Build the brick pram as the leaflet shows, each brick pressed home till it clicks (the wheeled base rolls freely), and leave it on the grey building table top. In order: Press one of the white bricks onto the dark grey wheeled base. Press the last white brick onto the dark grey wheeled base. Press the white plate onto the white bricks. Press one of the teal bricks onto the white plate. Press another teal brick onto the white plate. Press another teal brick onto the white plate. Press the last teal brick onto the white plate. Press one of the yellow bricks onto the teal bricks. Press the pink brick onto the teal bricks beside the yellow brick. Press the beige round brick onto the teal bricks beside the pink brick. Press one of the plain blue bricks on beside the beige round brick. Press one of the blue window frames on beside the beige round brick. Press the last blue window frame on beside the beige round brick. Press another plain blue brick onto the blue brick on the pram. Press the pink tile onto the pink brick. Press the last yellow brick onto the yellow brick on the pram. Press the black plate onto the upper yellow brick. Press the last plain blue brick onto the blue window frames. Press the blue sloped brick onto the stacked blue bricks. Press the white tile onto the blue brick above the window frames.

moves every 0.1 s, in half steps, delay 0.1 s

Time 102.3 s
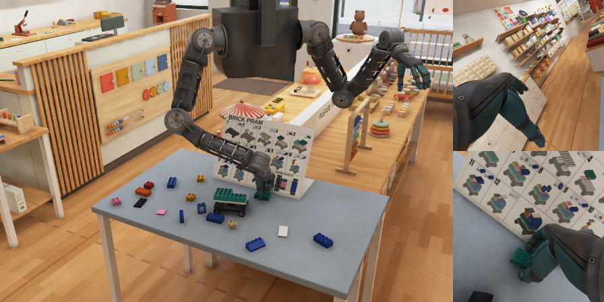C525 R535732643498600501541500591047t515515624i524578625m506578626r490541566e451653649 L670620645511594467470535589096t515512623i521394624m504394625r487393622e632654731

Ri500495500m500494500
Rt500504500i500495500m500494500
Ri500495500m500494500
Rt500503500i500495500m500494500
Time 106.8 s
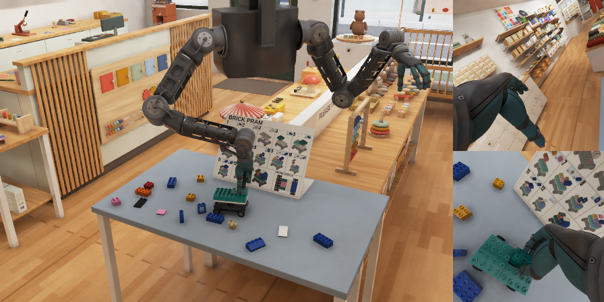C525 R511717627490591459518542589025t515524624i525564625m507564625r490543555e432639644 L670620645511594467470535589096t515512623i521394624m504394625r487393622e632654731

R498500499t502527491i498488496m498485493
Rt501511498i499495499m499494498
Rt500499500i500501500m500501500
Rt500497500i500503500m501503500
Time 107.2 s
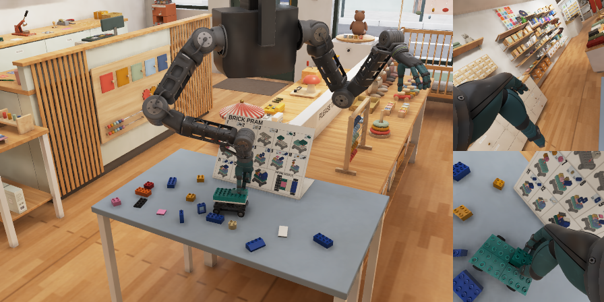C525 R511717627490591459518542589026t516523624i525565625m506564625r490543555e432639644 L670620645511594467470535589096t515512623i521394624m504394625r487393622e632654731

R501498498t500496500i500505500m501505500
R501496498t499496500i500508500m500508500r500498504
R500492500t499499500i499506500r500499505
R499486502i499503500m499503500r500499506
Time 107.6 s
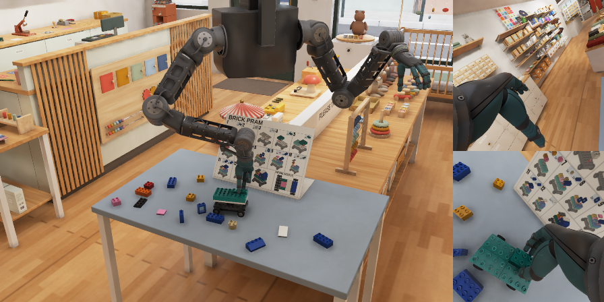C525 R511716626490591459518542589038t515519625i525572626m507572625r490542557e432639644 L670620645511594467470535589096t515512623i521394624m504394625r487393622e632654731

R500470500t500502500r500499506
R500460496
R495472481509502496500r500499504
R491492466519502495500
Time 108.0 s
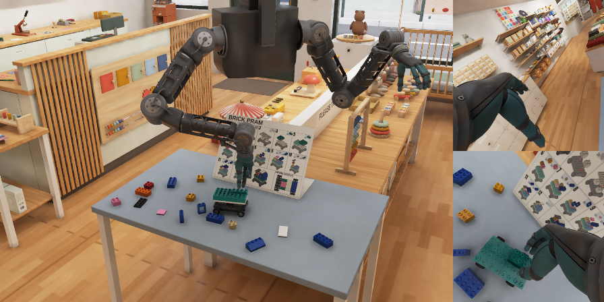C525 R511710626490591460518542589038t515520625i524573625m506573625r490541564e431637643 L670620645511594467470535589096t515512623i521394624m504394625r487393622e632654731

R490502456525502494500
R493502458524502491500
R495502474516502493500
R497500489
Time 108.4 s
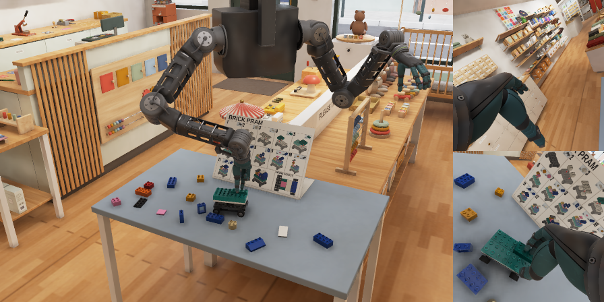C525 R509710618495597475521525594038t515520625i524573625m506573625r490541566e431635640 L670620645511594467470535589096t515512623i521394624m504394625r487393622e632654731

hold
hold
R500502500
R498508499
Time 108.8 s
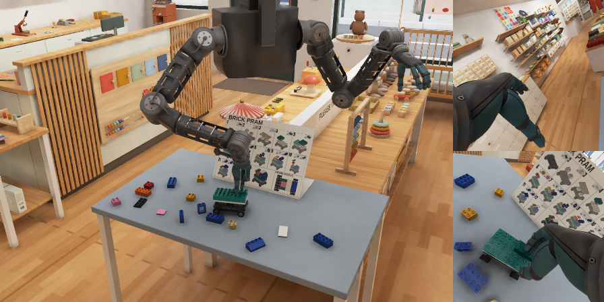C525 R509710618495597476521524595038t515520625i524573625m506573625r490541566e431635640 L670620645511594467470535589096t515512623i521394624m504394625r487393622e632654731

R498510499
R497512501
R498514503
R497516505
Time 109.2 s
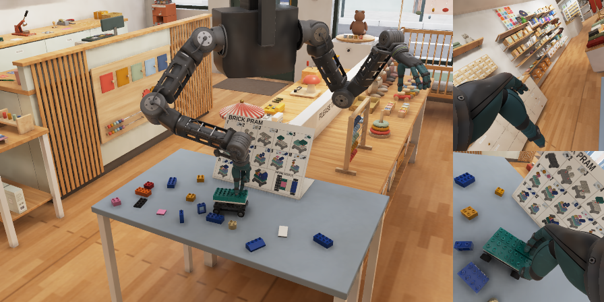C525 R509711618495597476521524595035t515520625i523570625m506571625r490541566e432635640 L670620645511594467470535589096t515512623i521394624m504394625r487393622e632654731

R495518504i501504501
R493522503i501506501m500504501
R493524503i501508502
R493526503i501509502m501506502
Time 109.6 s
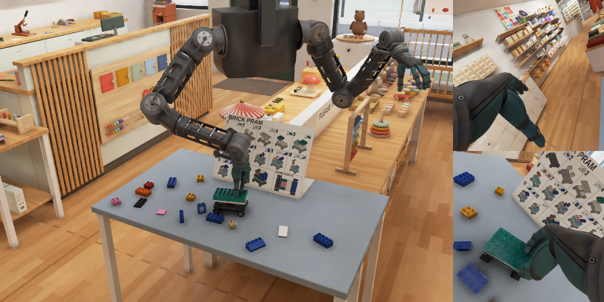C525 R509712618495597477521524595032t515520625i523567623m506569624r490541566e431636640 L670620645511594467470535589096t515512623i521394624m504394625r487393622e632654731

R493528503i501511503m501508503
R493530503i502512503m501508503
R499500502500500500500i502514503m501509503
R500500500499500502500i502515504m501510504
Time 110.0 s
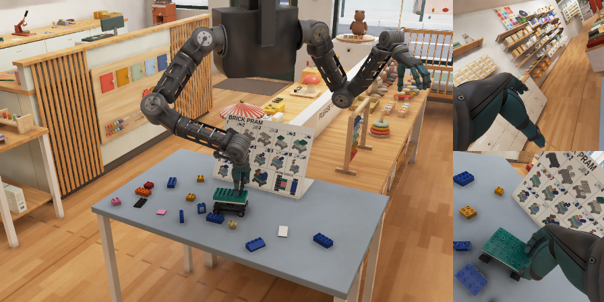C525 R509713618496597477521523595032t515520625i523566623m506569624r490541566e432636640 L670621645511594467469535589096t515512623i521394624m504394625r487393622e632654731

Ri501514503m500509503
Ri500505501m500502501
Ri500504500
Ri500503499
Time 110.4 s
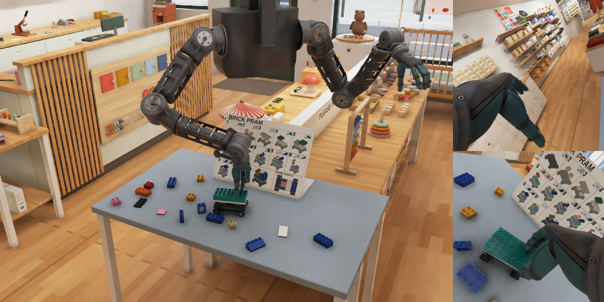C525 R509712618495597477521523595040t515520625i524575627m507576626r490541566e432636640 L670620645511594467470535589096t515512623i521394624m504394625r487393622e632654731

R499506502m499500500
R499492502498500503500i500503500
R499478502i500503500
R500478500i500500499m500499500
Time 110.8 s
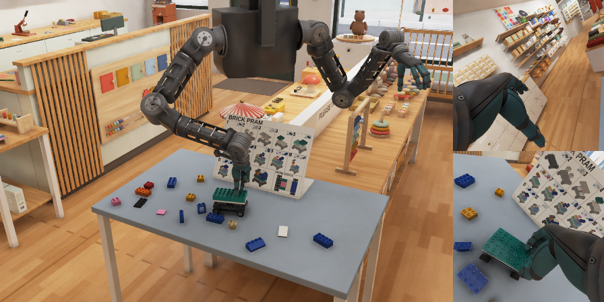C525 R509711618494597477521524595040t515520625i524577626m506575626r490541566e432636640 L670620645511594467470535589096t515512623i521394624m504394625r487393622e632654731

Ri500496499m500498499
Ri500496500
hold
hold
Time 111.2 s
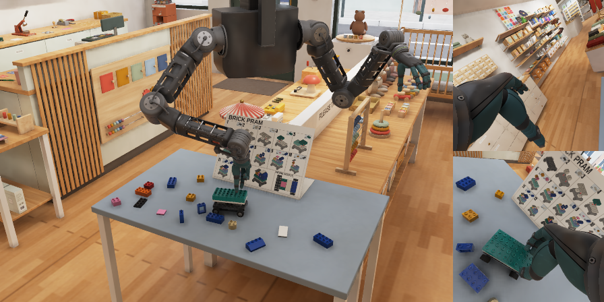C525 R509709618494597476521524595038t515520625i524573625m506573625r490541566e431635640 L670620645511594467470535589096t515512623i521394624m504394625r487393622e632654731

R500506500
R497510501499500497500
R497512501
R496512500
R498512499
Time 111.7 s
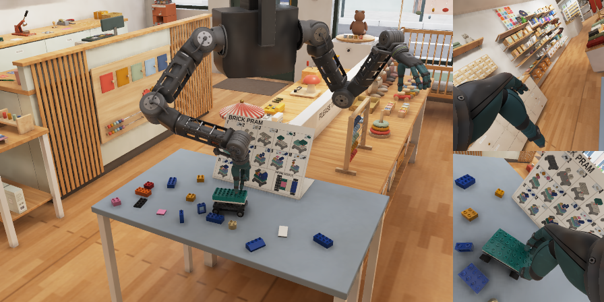C525 R508710618495597476521524595038t515520625i524573626m506573625r490541566e431635640 L670620645511594467470535589096t515512623i521394624m504394625r487393622e632654731

R499512502
R499510502
R499510502
R496512502
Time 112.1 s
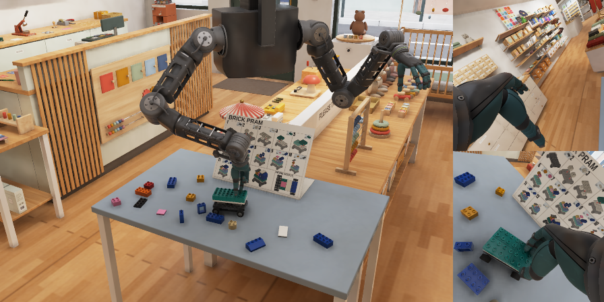C525 R508712618495597476521524595037t515520625i524572625m506573625r490541566e431635640 L670620645511594467470535589096t515512623i521394624m504394625r487393622e632654731

R494516501m501501501
R494520501
R494522501i500503500
R493526500i500504501m501503503
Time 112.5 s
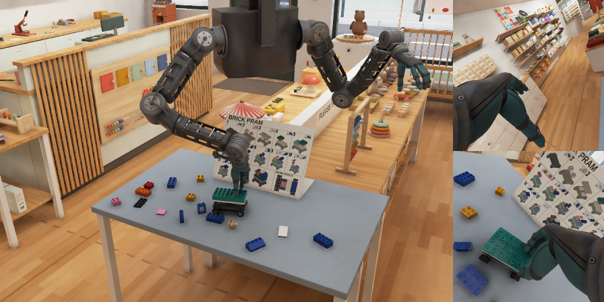C525 R508713618496597477521523595035t515520625i524570625m506571624r490541566e431636641 L670620645511594467470535589096t515512623i521394624m504394625r487393622e632654731

R491528499i500506501
R491532499i500507501m501505504
R488536500i500509502m501506505
R499500502500500500500i500510502m501508505
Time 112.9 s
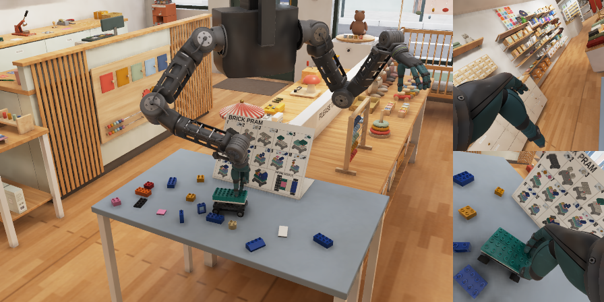C525 R508713619497598478521522595033t515520625i523568624m506569623r490541566e431636641 L670621645511594467470535589096t515512623i521394624m504394625r487393622e632654731

Ri500512502
R503504502i501510501m500508504
Rm500506502
hold
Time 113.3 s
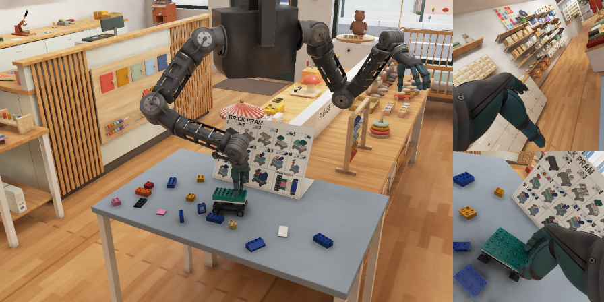C525 R508712618498598479521521595037t515521625i523573626m507572626r490541566e431636641 L670620645511594467469535589096t515512623i521394624m504394625r487393622e632654731

Rm500506501
R499502506
R499486506
R499476506i501504500m500505500
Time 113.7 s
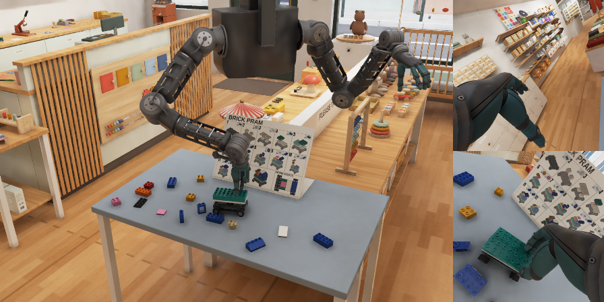C525 R509712618497598479521521595038t515520625i523575626m507574627r490541566e431635641 L670620645511594467470535589096t515512623i521394624m504394625r487393622e632654731

R499482502i501500500m500500499
Ri500495500m500496498
Ri499495500m500495499
Ri499496500
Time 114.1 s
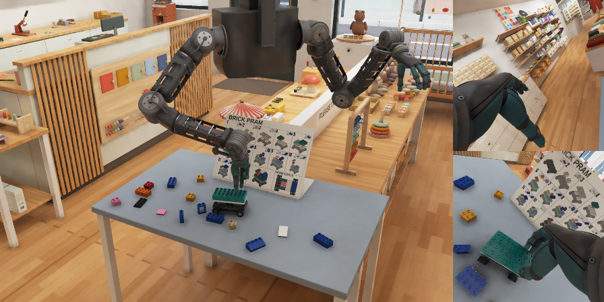C525 R508709619497598478521522595041t515520625i525577626m507576626r490541566e430634640 L670620645511594467470535589096t515512623i521394624m504394625r487393622e632654731

R500496500
R500488500
R500482500
R500486500
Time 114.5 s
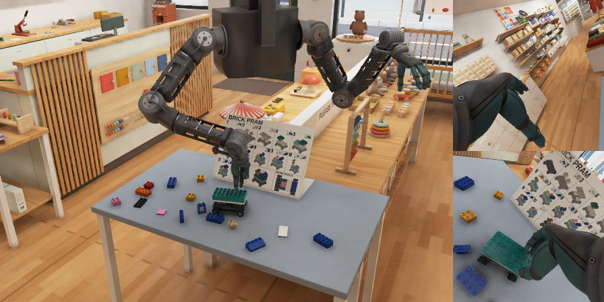C525 R508708619497598478521522595038t515520625i524573626m507573626r490541566e430634640 L670620645511594467470535589096t515512623i521394624m504394625r487393622e632654731

R501492498
hold
hold
hold
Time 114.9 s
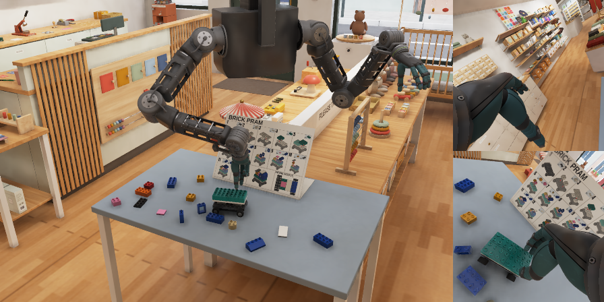C525 R509706619497598478521522595037t515520625i524573626m507573626r490541566e429633640 L670620645511594467470535589096t515512623i521394624m504394625r487393622e632654731

B500500498
B500500490
B500500477
B500500463
B500500451
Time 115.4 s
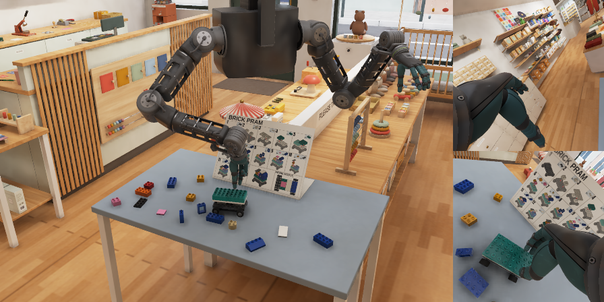C525 R506706620496598478524522595037t515520625i524573626m507573626r490541566e427633643 L668620641510594467472535590096t515512623i521394624m504394625r487393622e633654728

B500500441
B500500432
B500500425
B500500421
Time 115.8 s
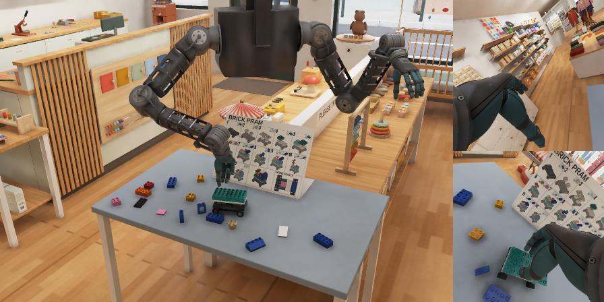C525 R490706625493598479539522589037t515520625i524573626m507573626r490541566e417633661 L654620620505594466487534593096t515512623i521394624m504394625r487393622e633654711

B500500421
B500500423
B500500427
B500500433
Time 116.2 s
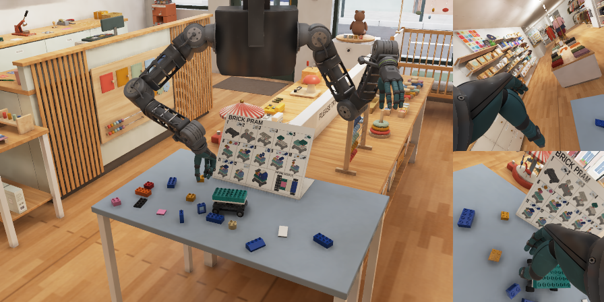C525 R471706636489598481558522578037t515520625i524573626m507573626r490541566e407633688 L629620594497594466508534594096t515512623i521394624m504394625r487393622e630654688

B500500442
B500500453
B500500465
B500500479
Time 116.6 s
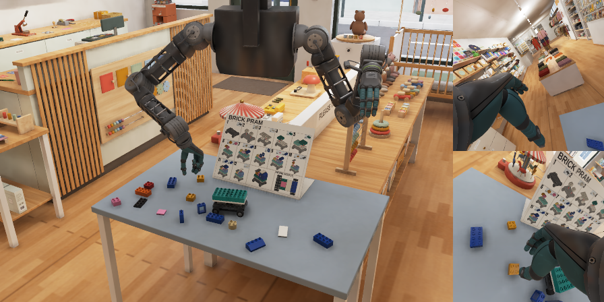C525 R458706647486598484571522567037t515520625i524573626m507573626r490541566e404633709 L607620579491594467524534591096t515512623i521394624m504394625r487393622e623654671

hold
hold
hold
hold
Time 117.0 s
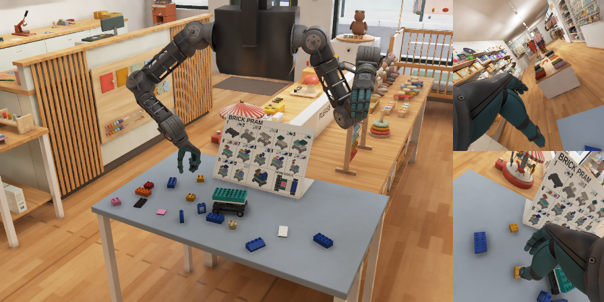C525 R456706650485598484573522564037t515520625i524573626m507573626r490541566e404633714 L602620576490594467528534590096t515512623i521394624m504394625r487393622e622654667

hold
R506488513501508498500t500496500i500504500m500505500
R512478531504516498500
R519484552506524494500
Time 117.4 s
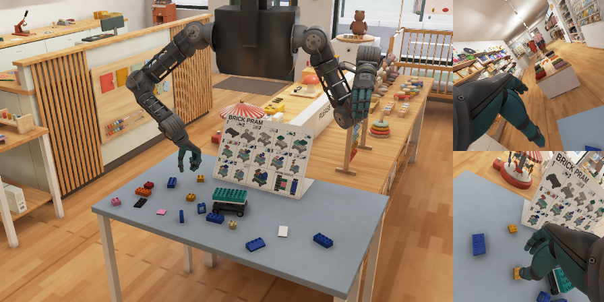C525 R456704652485598485576521562041t515519625i524575626m507575626r490541566e404633714 L602620576490594467528535590096t515512623i521394624m504394625r487393622e622654668

R524496567507532493500
R527506573508534491500
R526514572507534493500
R525524570507534493500
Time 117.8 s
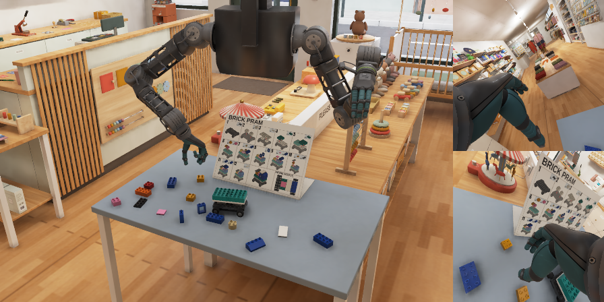C525 R461704666488599493588514545046t515516625i524577626m507578626r490541566e400630724 L602620576490594467528535590096t515512623i521394624m504394625r487393622e621654668

R524534567506534490500
R521548558505534489500
R518558547504534490500
R512562533504532490500
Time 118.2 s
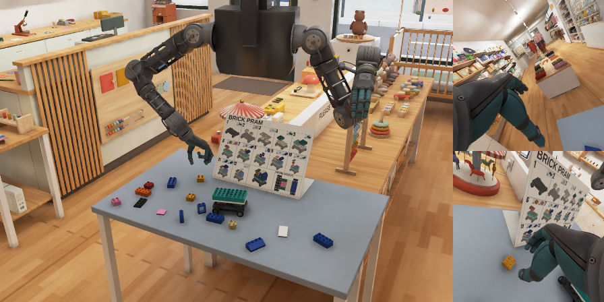C525 R466712678493600499597507522046t515516625i524577626m507578626r490541566e399626735 L602620576489594467528535590096t515512623i521394624m504394625r487393622e621654668

R506562520503528492500
R503552511501522494500
R501540506501518494500
R499522502
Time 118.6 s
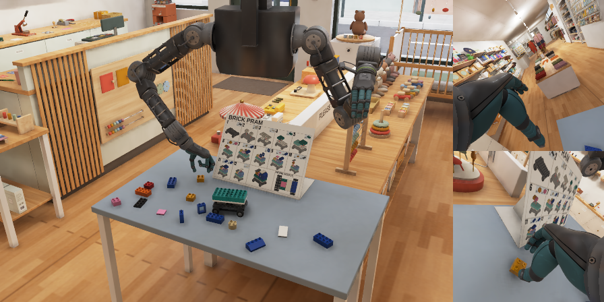C525 R468724683499600502600501503046t515516625i524577626m507578626r490541566e401628740 L602620576490594467528535590096t515512623i521394624m504394625r487393622e621654668

R498508499
hold
hold
R497514498
R493528496
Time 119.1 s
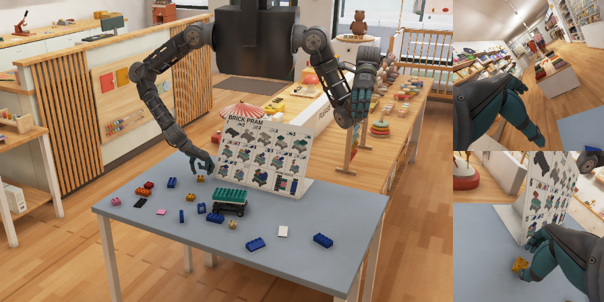C525 R468726683500600503600500501046t515516625i524577626m507578626r490541566e402629740 L602620576490594467528535590096t515512623i521394624m504394625r487393622e621654668

R495532497
R498526499
hold
hold
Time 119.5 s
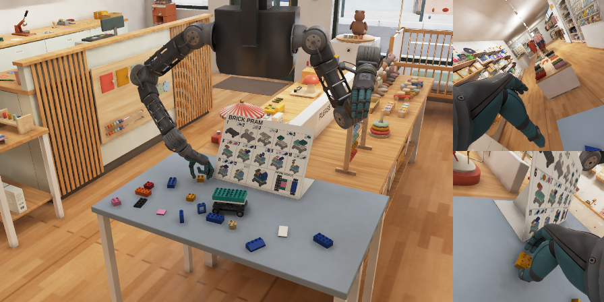C525 R467731682500600503600500501046t515516625i524577626m507578626r490541566e404632739 L602620576490594467528535590096t515512623i521394624m504394625r487393622e622654668

R500500500
hold
Rt500506500i500493500m500494500
hold
Rt500506500i500493500m500494500
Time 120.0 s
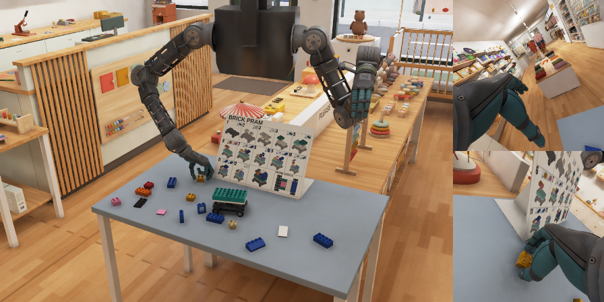C525 R467732682500600503600500501044t515517625i524576626m507577626r490541566e404632739 L602620576490594467528535590096t515512623i521394624m504394625r487393622e622654668

Rt500505500i500493500m500494500
Rt500504500i500493500m500494500
Rt500504500i500492500m500494500
Rt500500499i500498499
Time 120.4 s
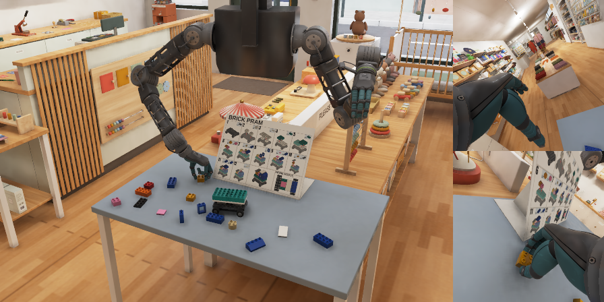C525 R467732682500600503600500501029t515523625i524567626m507568626r490541566e404632739 L602620576490594467528535590096t515512623i521394624m504394625r487393622e621654668

Rt501512497i499493497m499495497r500500499
Rt502524493i498489496m499491496r500500497
Rt503532489i498485495m499488494
R500498500t503531490r500500497
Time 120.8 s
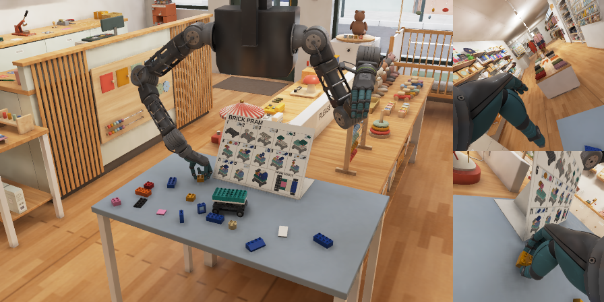C525 R467732682500600503600500501027t515524624i524565625m506566625r490541565e404632739 L602620576490594467528535590096t515512623i521394624m504394625r487393622e621654668

R500482500500502500500t503529490r500500497
R499464497498502499500
R502444489497504498500t504529490i497485495r500500497
R509432477495506497500
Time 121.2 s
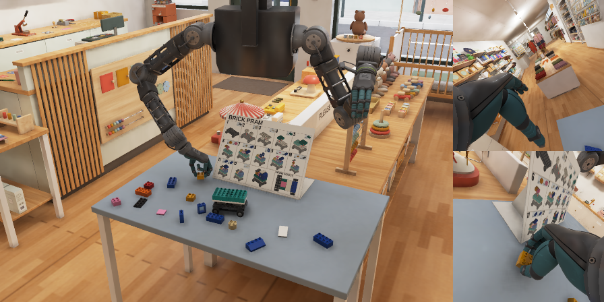C525 R467727682500600502600500500025t514525624i524565625m506566625r490541561e402630740 L602620576490594467528535590096t515512623i521394624m504394625r487393622e621654668

R518430455494508494500r500501497
R524434435494510494500
R531446420494510494500
R533458412493510496500r500501498
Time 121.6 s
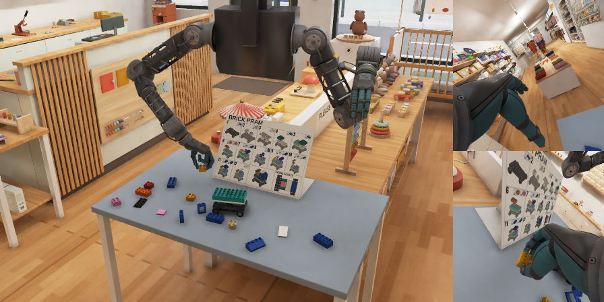C525 R471713671504600497600496493026t515525624i523565625m506566625r490542558e400627739 L602620576490594467528535590096t515512623i521394624m504394625r487393622e621654668

R536472407493510496500
R536480404492510495500
R537486403492510495500
R536490404492510495500
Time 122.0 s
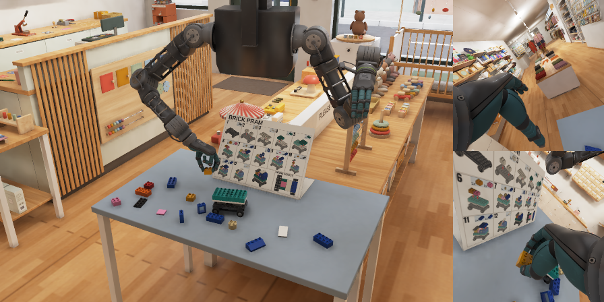C525 R478707652507599492599492487026t515525624i523565625m506566625r490542556e405635731 L602620576490594467528535590096t515512623i521394624m504394625r487393622e621654668

R536494412493508496500
R532498418493508496500
R527502430493506496500
R522506441495506497500
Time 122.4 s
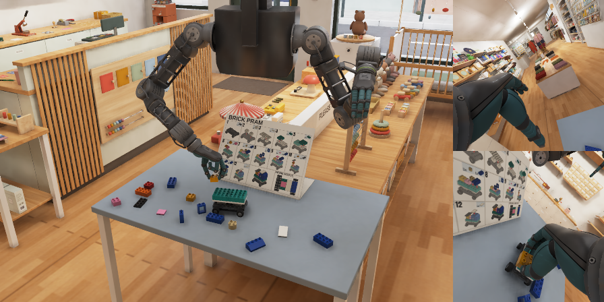C525 R485706634510599487598488482025t515525624i523565625m506566625r490542556e412644719 L602620576490594467528535590096t515512623i521394624m504394625r487393622e621654668

R515514460496506500500
R510518476496504500500
R504514490
hold
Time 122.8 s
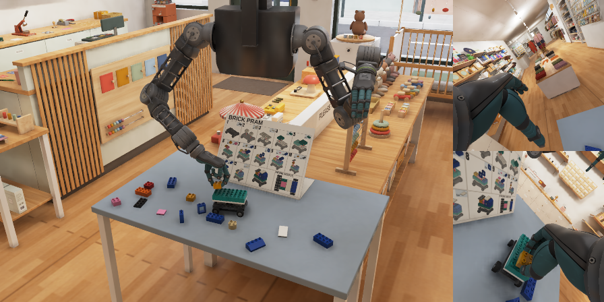C525 R488709626511598484597486479026t515525624i523565625m506566625r490542556e418647714 L602620576490594467528535590096t515512623i521394624m504394625r487393622e622654668

hold
hold
R499502502
R497504501503502499500
R496508500
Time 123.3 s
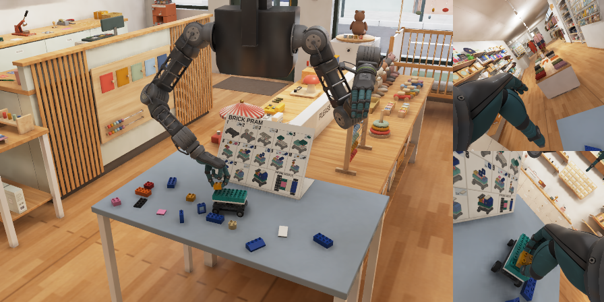C525 R488709626511598484597486479026t515525624i523565625m506566625r490542556e418647713 L602620576490594467528535590096t515512623i521394624m504394625r487393622e621654668

R495510497503502499500
R497508498
R498506499
R501504498
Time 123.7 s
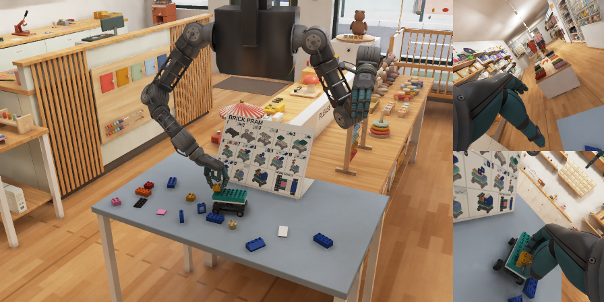C525 R487711626511598485596486478026t515525624i523565625m506566625r490542556e418648713 L602620576490594467528535590096t515512623i521394624m504394625r487393622e621654668

R504502498
R504500498
R504500498
R502500497
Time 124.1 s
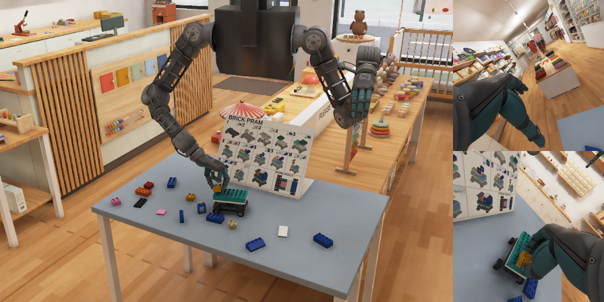C525 R488711625511598486596486478025t515525624i523565625m506566625r490542556e419648713 L602620576490594467528535590096t515512623i521394624m504394625r487393622e621654668

R500502496502500501500
R501502494510500506500
R504504493520500513500t502529490r500501500
R505506492525500516500
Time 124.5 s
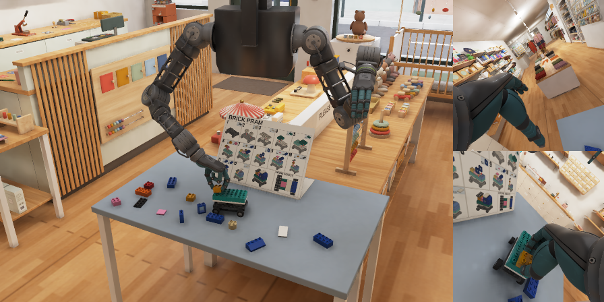C525 R488711624508599490597490477025t515525624i523565625m506566625r490542556e420648711 L602621576490594467528535590096t515512623i521394624m504394625r487393622e621654668

R503506495524502515500
R501510498
R499514502505500503500
R497516505
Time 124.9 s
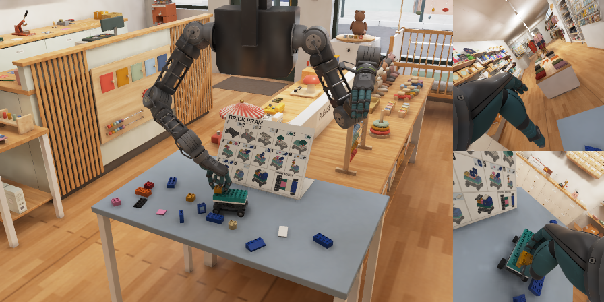C525 R489712624500600503597500476025t514525624i523565625m506566625r490543556e423648703 L602620576490594467528535590096t515512623i521394624m504394625r487393622e621654668

R496518507
R497520508
R502500501500500500500
R500500500
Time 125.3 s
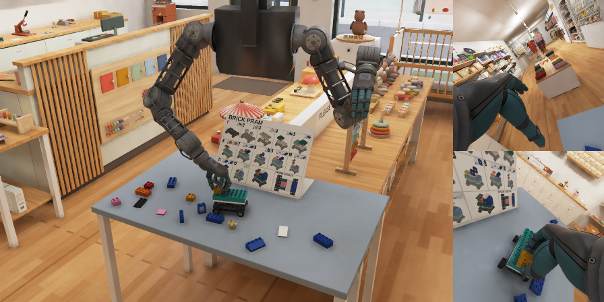C525 R489713624501600503597500476025t514525624i523565625m506566624r490543556e423648703 L602620576490594467528535590096t515512623i521394624m504394625r487393622e621654668

hold
hold
hold
hold
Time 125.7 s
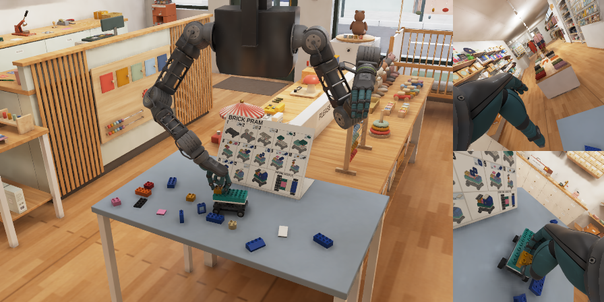C525 R489712624500600504597500476025t514525624i523565625m506566625r490543556e423648703 L602620576490594467528535590096t515512623i521394624m504394625r487393622e622654668

Rt503526492i499486496
R500504500t501512497i500493498m500495498
Rt500499500i500501500m500501500
R499502502t500498500i499503500m500503500
R499498502t500496500i499505500m500504500
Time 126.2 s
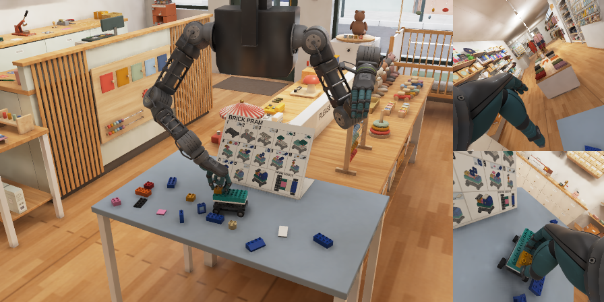C525 R489713624500600504597500476027t515524624i524566625m506566625r490543556e423648703 L602620576490594467528535590096t515512623i521394624m504394625r487393622e622654668

R499492502t500491500i500512500m500511500r500499503
R497472501i500510500r500497506
R488456500500504500500t500496500m500506500r500497507
R457456501500510500500r500498506
